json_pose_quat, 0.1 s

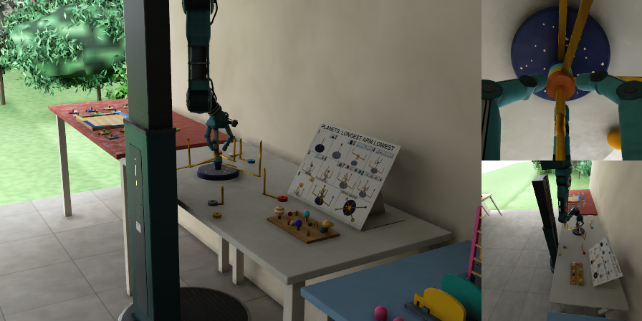R 245 179 111, -1 0 -100, -99 15 1, 38, tips 0 -28 151, 23 13 151, -24 14 151. Base. Camera -878 -1993 769, 47 84 -28, 87 -49 0
{"arm": {"position": [0.245, 0.179, 0.111], "rotation": [0.003, 0.652, -0.758, -0.002], "gripper": 0.038, "thumb": [0.000, -0.028, 0.151], "index": [0.023, 0.013, 0.151], "middle": [-0.024, 0.014, 0.151]}, "base": [0.000, 0.000, 0.000]}

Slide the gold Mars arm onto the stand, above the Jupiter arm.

{"arm": {"position": [0.245, 0.179, 0.148], "gripper": 0.045, "thumb": [0.000, -0.031, 0.152], "index": [0.027, 0.015, 0.152], "middle": [-0.028, 0.016, 0.152]}}
